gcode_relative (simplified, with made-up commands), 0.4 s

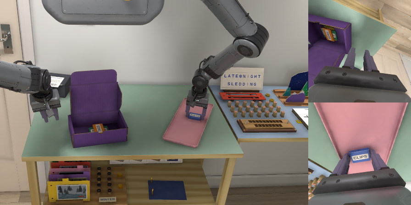R 264 -458 20, 16 -7 -99, 45 89 1, 63. L 123 172 141, 35 -14 -92, -4 99 -16, 28. Base. Camera -1019 105 870, 83 -23 -50, -22 -97 8

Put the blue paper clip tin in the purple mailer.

T1 G91 G1 X0.0 Y0.0 Z0.0 A0.0 B0.0 C0.2 S58.6
